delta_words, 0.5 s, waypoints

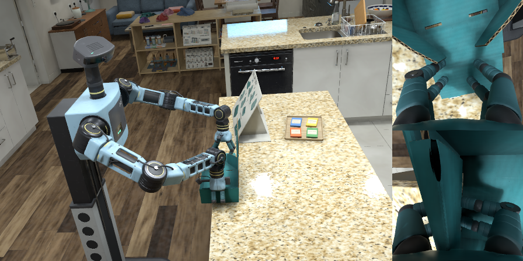R -7 1058 1320, -1 99 -15, 7 15 99, 2, tips 19 -9 107, 19 10 106, -19 10 106, -19 -9 107. L 36 1024 1652, -4 98 -22, -95 3 31, 47, tips 19 35 133, 19 -28 133, -19 -26 133, -19 26 133. Base. Camera 1969, -5 46 88, 99 10 0

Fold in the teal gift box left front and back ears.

R left 1 down 9 tipaway 0 close 2t500512491i500483486m500482486r500519483 L left 20 down 4 near 18 tipaway 3 cw 3 open 47t500513497i500464493m500478498r500522498 B500500500
